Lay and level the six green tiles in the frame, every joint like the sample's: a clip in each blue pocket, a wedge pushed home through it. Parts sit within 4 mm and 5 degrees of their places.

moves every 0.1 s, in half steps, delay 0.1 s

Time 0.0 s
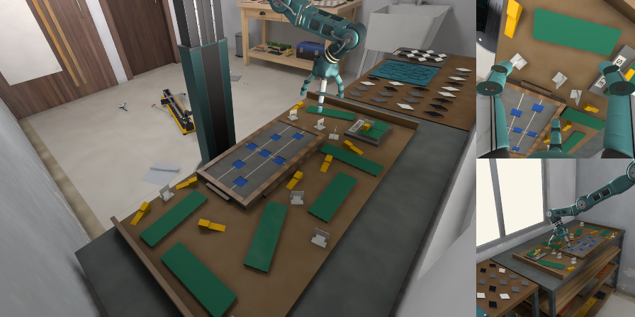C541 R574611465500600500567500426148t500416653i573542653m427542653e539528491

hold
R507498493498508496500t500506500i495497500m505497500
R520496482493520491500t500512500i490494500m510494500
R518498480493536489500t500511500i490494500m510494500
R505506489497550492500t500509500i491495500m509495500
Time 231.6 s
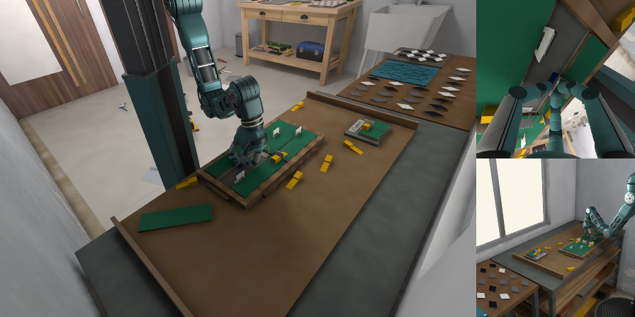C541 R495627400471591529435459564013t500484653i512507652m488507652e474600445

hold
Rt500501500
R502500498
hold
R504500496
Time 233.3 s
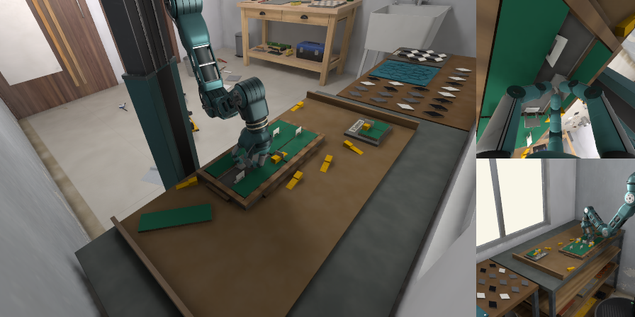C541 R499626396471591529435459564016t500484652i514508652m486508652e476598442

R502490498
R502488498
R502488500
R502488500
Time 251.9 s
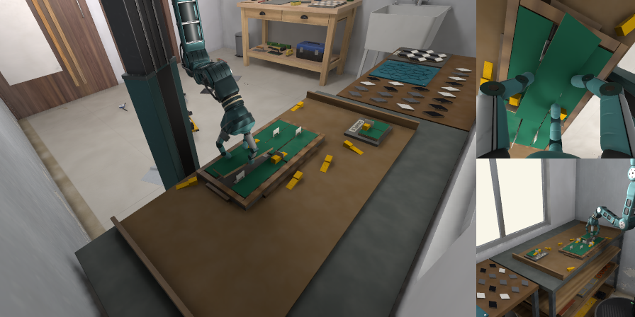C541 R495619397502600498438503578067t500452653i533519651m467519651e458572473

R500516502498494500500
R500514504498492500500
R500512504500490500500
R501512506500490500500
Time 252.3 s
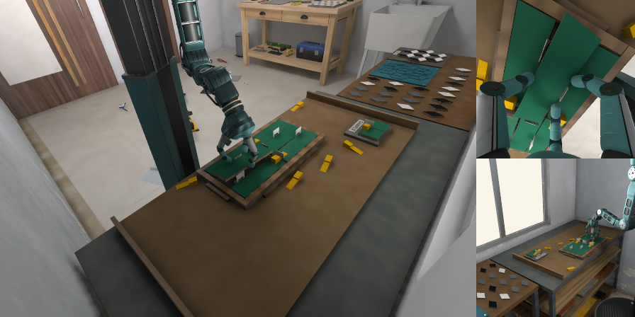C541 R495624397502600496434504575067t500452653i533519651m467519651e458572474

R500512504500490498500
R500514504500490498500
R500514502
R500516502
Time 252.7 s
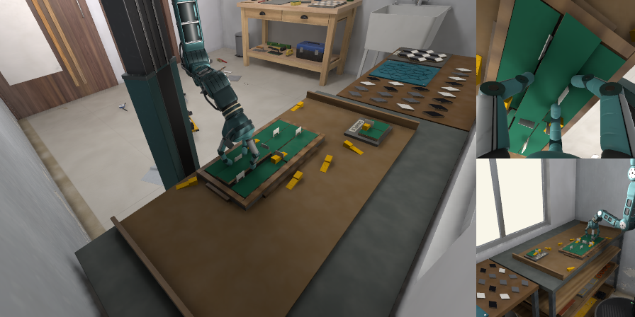C541 R495627398503600497429504570067t500452653i533519651m467519651e457572474

R500510502
hold
hold
Rt500513498i494497499m506497499
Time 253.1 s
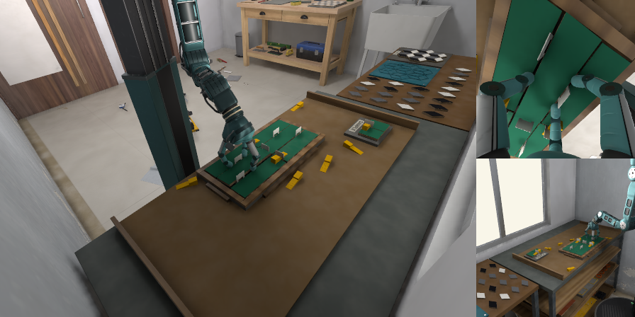C541 R495629398503600497428504570067t500452653i533519651m467519651e457572474

Rt500506499i502501500m499501500
R500500500500500500500t500498500i510506501m490506501
R500498500t500495500i513507501m487507501
R500492500i513508501m487508501
R500486500i509505500m490506500
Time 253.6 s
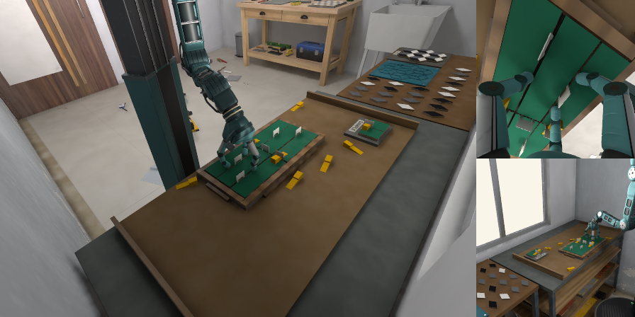C541 R495629398503600497428504570079t500450653i540523652m460523652e457572474

R500474500t500499500i503502500m497502500
R500466500i499500500m501500500
R500458500
R500456500
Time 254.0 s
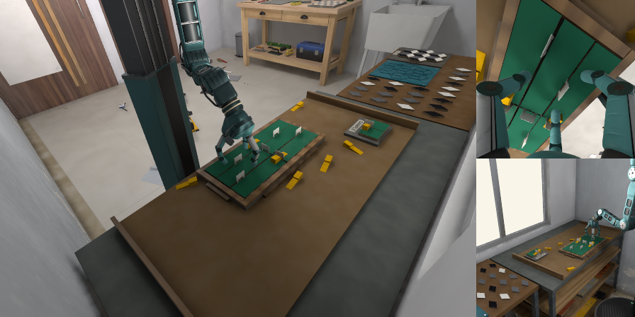C541 R495623398503600497428504570092t500447653i547527652m453527652e457572474

R500470500
hold
hold
hold
R486500495500486502500t500505500i495497500m505497500
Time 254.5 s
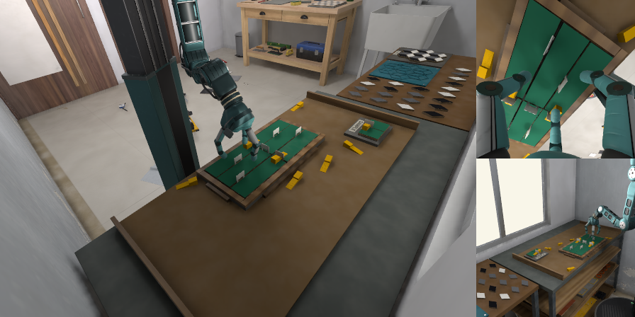C541 R495618399503600497428504570091t500447653i546527652m453527652e458572474

R467500489500472502500t500511500i490494500m510494500
R444502481500456502500t500512500i490494500m511494500
R430502476500446502500t500512500i490494500m510494500
R421502473500438502500t500501500i498499500m501499500
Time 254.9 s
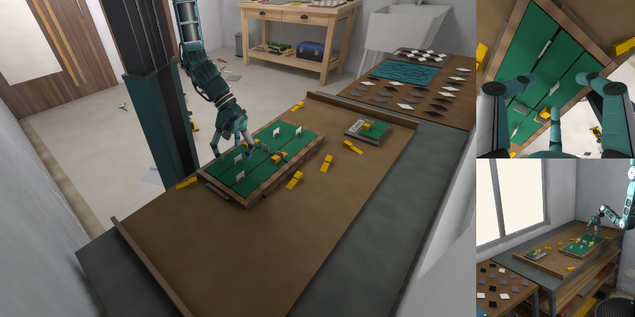C541 R489618397502600497417503556072t500456653i539522653m461522652e457572471

R417502472502434504500t500505499i494496499m506497499
R415502470502432504500t500503500i498499500m502499500
R415502470500432504500t500505500i496498500m504498500
R421502467500436504500t500501500i499499500m501500500
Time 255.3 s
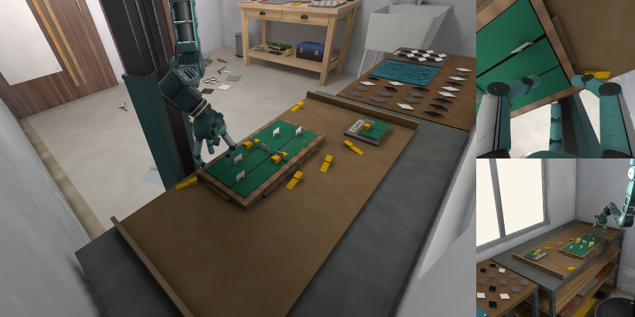C541 R475618392501600499402502520060t500461652i533519652m466519652e455570459

R431504466502444502500t500505499i493496499m507496499
R450510479502460502500t500501500i498499500m501499500
R470518497502474502500t500503500i497498500m503499500
R487514507500486502500t500499501i501501501m499501501
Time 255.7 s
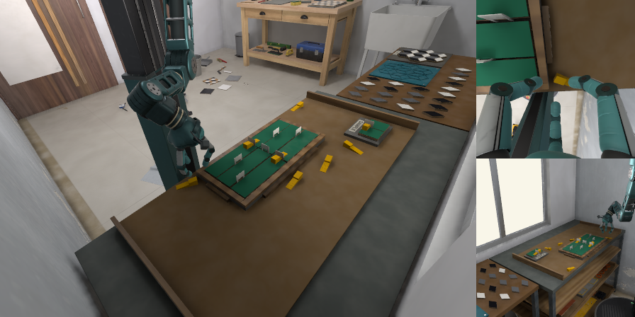C541 R458620385501600500403501475050t500467652i528516652m471517652e450565446

Rt500499500
hold
hold
hold
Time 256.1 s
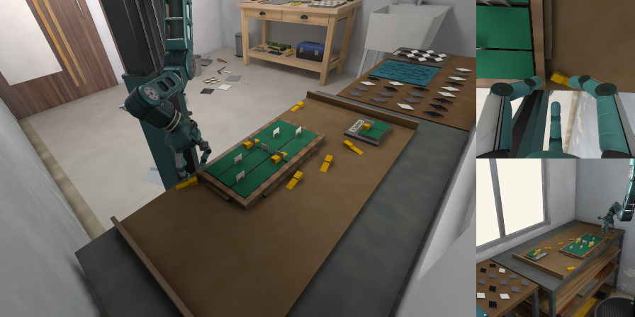C541 R456621386500600500405500469052t500466652i529517653m470517653e449564446

hold
hold
hold
R498492502500512500500
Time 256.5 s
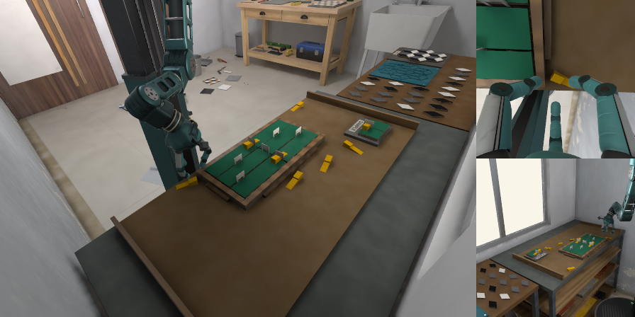C541 R456621386500600500405500469052t500465652i529517653m470517653e449565446

R497484506500528500500
R494488519500544500500
R491500531500556500500
R491516529500564500500
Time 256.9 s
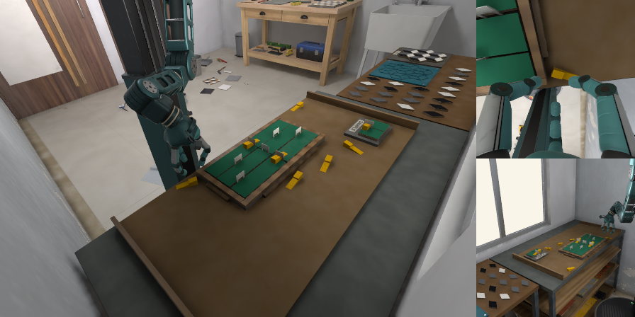C541 R455619388500600500400500491052t500465652i529517653m470517653e449566450

R494526521500566500500
R497532510500564500500
R499534506500564500500
R498536502500562500500
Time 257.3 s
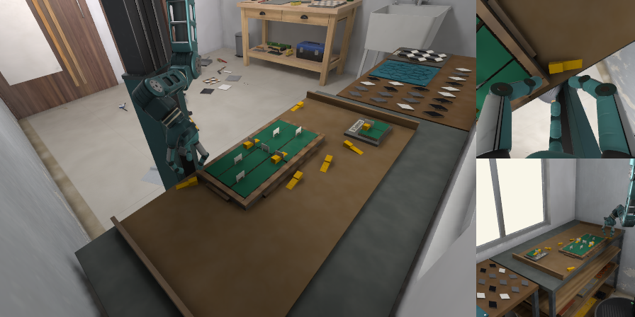C541 R454625392500600501407500537052t500465652i529517653m470517653e451570461

R500536502498554500500
R500538502498534500500
R500538502
R494526499
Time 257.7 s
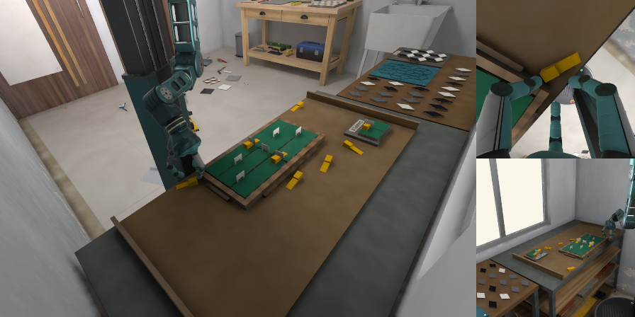C541 R454631392501600500423500564052t500465652i529517653m470517653e452571468

R487510495
R483500494
R486500495
R486502495
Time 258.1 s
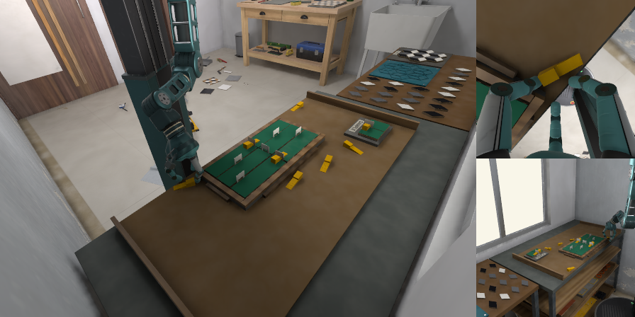C541 R452635391500600500423500564052t500465652i529517653m470517653e452571467

R486500495
R490500497
hold
hold
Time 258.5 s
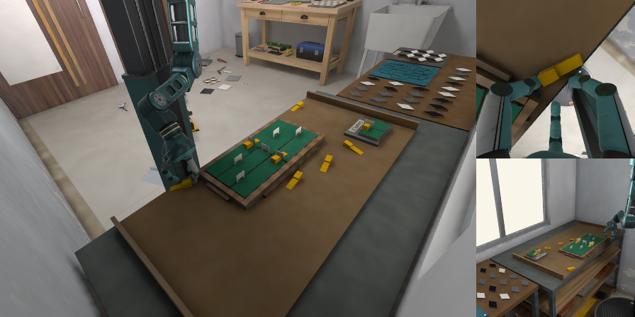C541 R449635391501600500423500564052t500465652i529517653m470517653e451571466

hold
R502482502
R504464502500498502500
R504458498500486500500
R503464494500472500500
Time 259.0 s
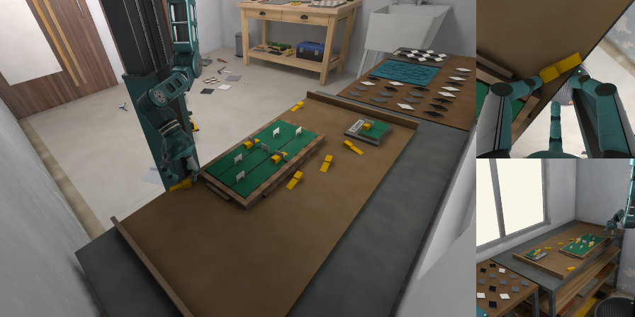C541 R449631391500600500423500564052t500465652i529517653m470517653e451571466

R503472488500454500500
R505482486502442500500
R506486483502438500500
R506488483500438500500
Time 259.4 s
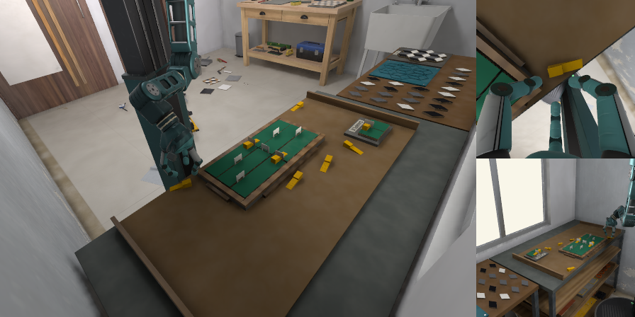C541 R450626389500600500408500539052t500465652i529517653m470517653e450570460

R505488484500436500500
R505486486500436500500
R505486486502440500500
R505490487502448498500
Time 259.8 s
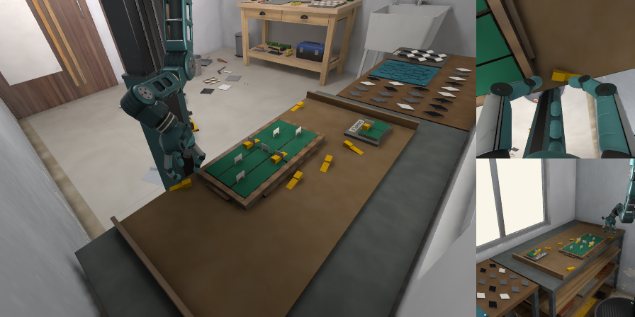C541 R451623386499600500400499500052t500465652i529517653m470517653e448566449

R503494492500468498500
R502498498500488500500
hold
hold
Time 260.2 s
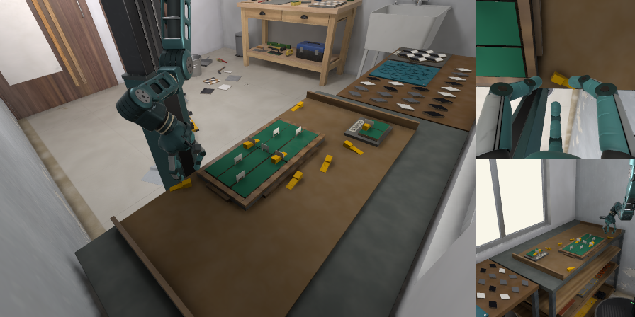C541 R452622384500600500405500470052t500465652i529517653m470517653e448563444

hold
hold
R496516498500502500500t500505500i495497500m505497500
R496534498500504500500
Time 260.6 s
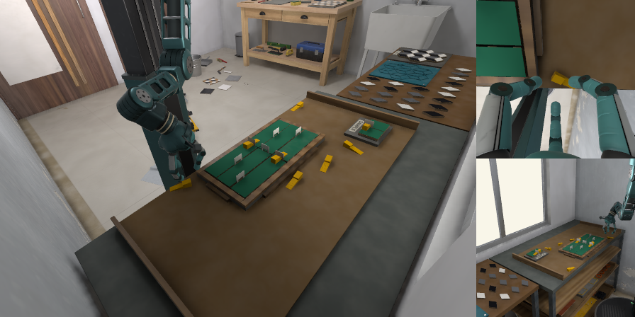C541 R452622384500600500405500470052t500465652i529517653m470517653e448563443

R496544500i495497499
R498546500t500504500i495497499m505497499
R500544500t500504500i495497500m505497500
R500538500t500504500
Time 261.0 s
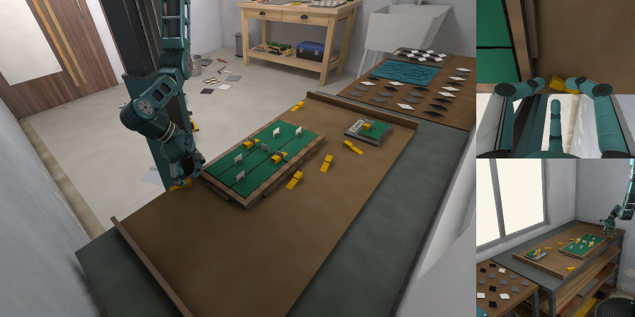C541 R451630384500600500404500472040t500471652i524514652m475514653e447563443

R500522502t500504500i496498500m504498500
R500508502t500504500i495497500m505497500
Rt500504500
R500500500t500504500i496497500m505497500
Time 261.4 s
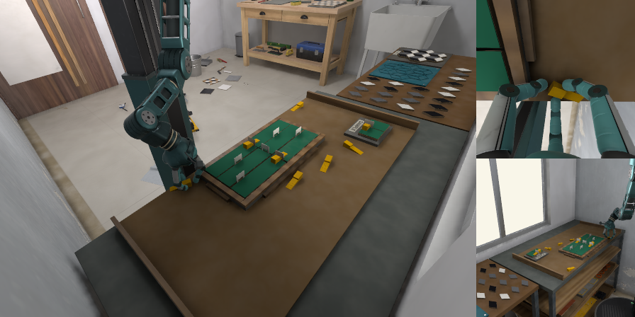C541 R451635384500600500404500472028t500476652i518511653m481511653e447563442

Rt500504500i495497500m505497500
Rt500504500i499500499m500500499
Rt500505500i500500499m500500499
Rt500501500i498499499m503498499
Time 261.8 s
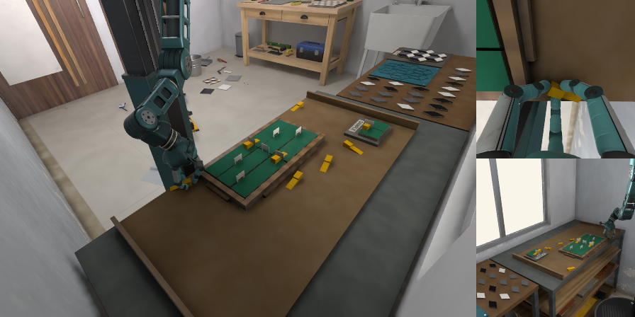C541 R451635384500600500404500472021t500481652i516509653m483510653e447562442

Rt500503499i491495497m509495497
Rt500506497i486492494m514492494
Rt500509495i483491491m516491491
hold
Rm516491492
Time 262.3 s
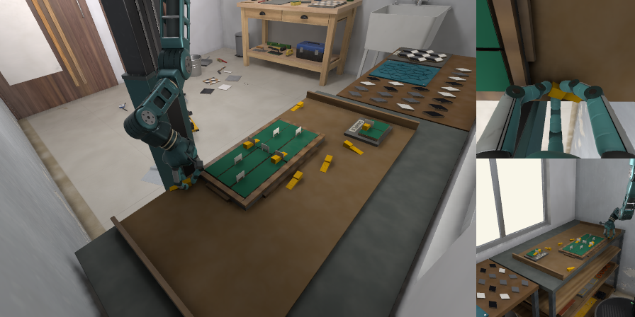C541 R451635384500600500404500472018t500484651i515508653m484509653e447562442

Ri485492492m515492492
Ri485492492m515492492
Ri485492492m515492492
hold
R500496496
R500482476496494500500
R499462450492484501500
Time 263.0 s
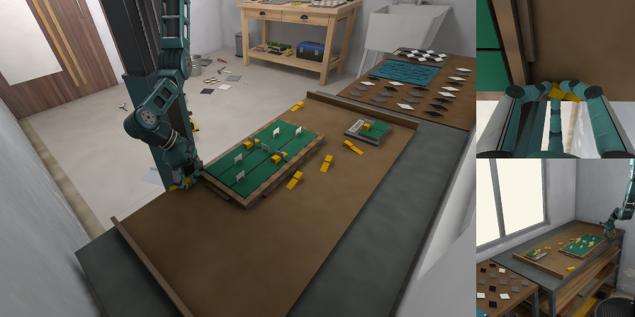C541 R451634383500600500404500471017t500484651i515508653m484509653e447562442

R497440422488470501500i484492492m516492492
R497426402484460503500i484492492m516492492
R496416390478452506500i484493492m516493492
R498410390475450508500i484493492m516493492
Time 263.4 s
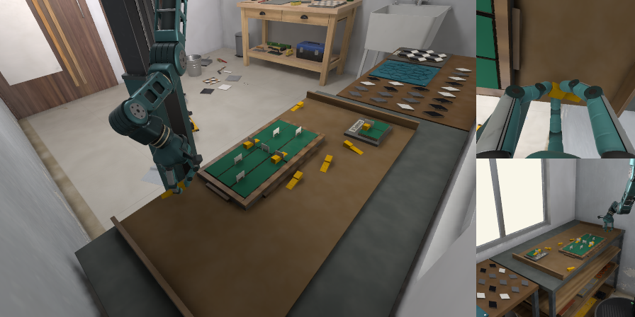C541 R451622366499600490413495451017t500484651i515508653m484509653e446555430

R498406394471448511500i484493492m516493492
R501402398471446513500i484493492m516493492
R503400397469446517500i483493492m516493492
R503400397468448521500t500507497i483493491m516493492
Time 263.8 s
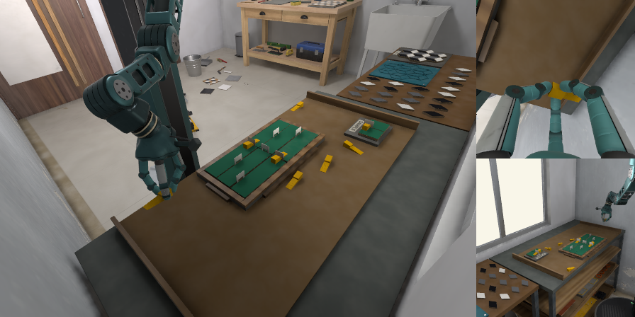C541 R451602344499595470438476425017t500484651i515509653m484509653e447541415

R505396403468446523500i483493491m516493492
R510392409468444527500i484493492m516493492
R517384418471442531500i484493492m516493492
R528382429475442534500i484493492m516493492
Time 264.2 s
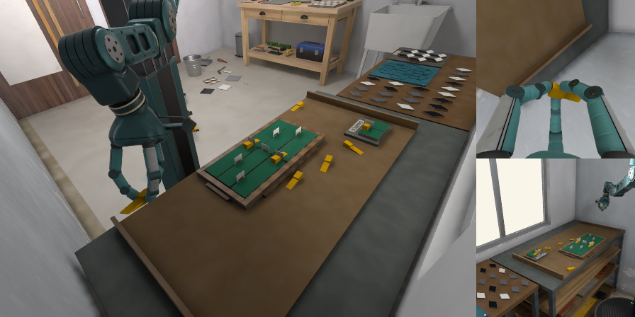C541 R452580323500586449476451416018t500484651i515508653m484509653e451526405

R552386449479442534500i484493492m516493492
R577404469485444532500i484494492m516493492
R610442492494448525500i483494492m516494492
R631476510500454518500i483494492m517494492
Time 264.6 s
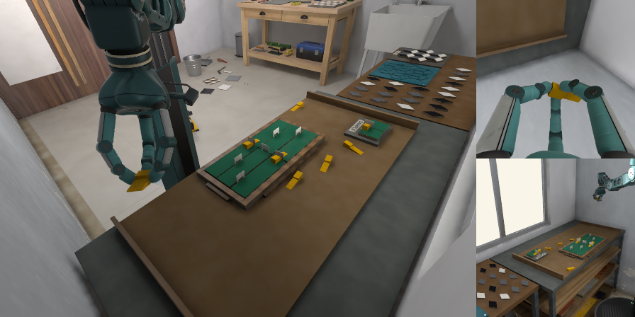C541 R464559314504579439522440424018t500484651i515508653m484509653e459515400

R643498525503456514500i483494492m517494492
R642502533503458514500i483494492m517494492
R640500539503458514500i483494492m517494492
R637500544503458512500i483494492m517494492
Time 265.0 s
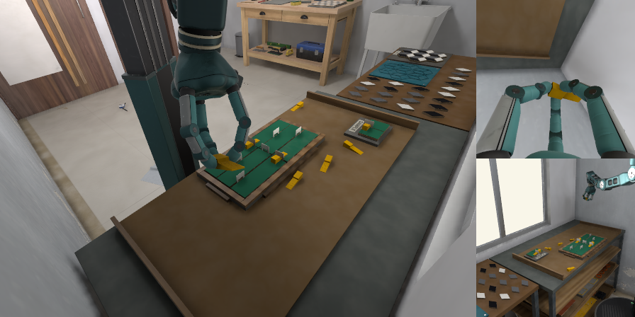C541 R493558319514581443551445434018t500484651i515508653m484509653e475513402

R633500550503458512500i483494491m517494492
R630504556503456514500i483494491m517494492
R617518572507454515500i483494491m517494492
R596536582512452521500i483494492m517494492
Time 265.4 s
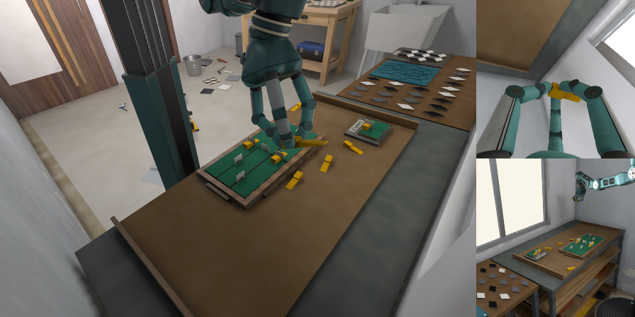C541 R521558330523584451574453452017t500484651i515508653m484509653e490512407

R558568587517448529500i483494492m517494492
R522592586519442532500i483494492m517494492
R488608589521442534500i483494491m517494492
R470602591519444530500i483494491m517494492
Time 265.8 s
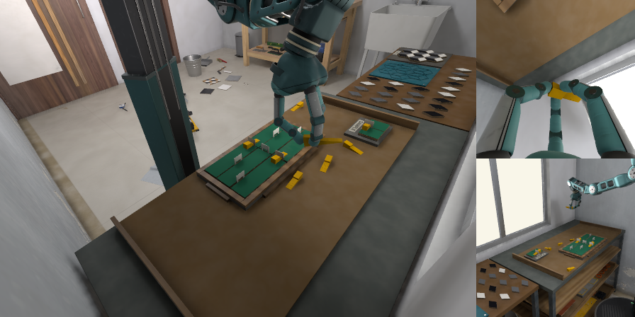C541 R531574348520594470595474481017t500484651i515508653m484509653e499519415

R459596596516446525500i483494491m517494492
R451592603512448521500i483494492m517494492
R447590603510450517500i483494492m517494492
R447588601507450513500i483494491m517494492
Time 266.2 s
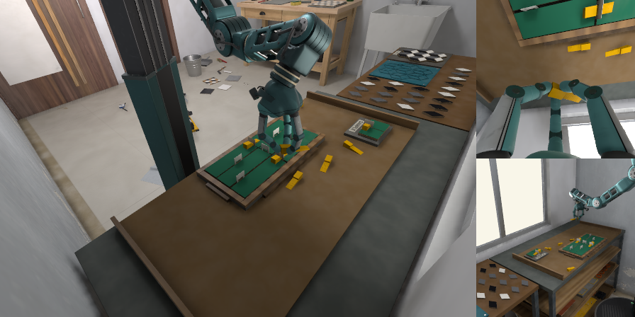C541 R522593369511598486598492516017t500484651i515508653m484509653e494542429

R447590597509448511500t500506497i483494491m517494492
R446594593509446511500i483495491m517494492
R450596587509446511500i483495491m517495492
R453592579509448509500i483495492m517495492
